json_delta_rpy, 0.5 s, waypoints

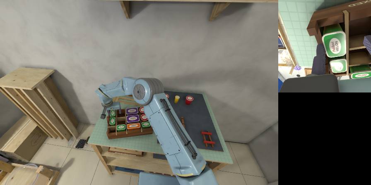R 495 462 84, 0 0 -100, 25 -97 0, 64. Camera 22 196 740, 73 10 -68, 13 -99 0

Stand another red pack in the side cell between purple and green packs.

{"arm": {"position": {"x": 30.7, "y": -53.9, "z": 30.8}, "rotation": {"roll": 0.1, "pitch": 0.0, "yaw": 0.0}}}
